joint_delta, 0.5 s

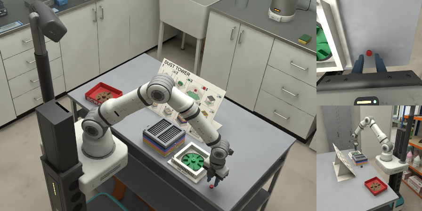R joints 63 41 97 0 43 -64, 314 -508 892, 0 0 -100, 1 -100 0, 29. Torso joints 513. Base. Camera -716 -1026 2283, 58 50 -65, 68 -73 6

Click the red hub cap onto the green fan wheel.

R500522504500475500500 B500500500
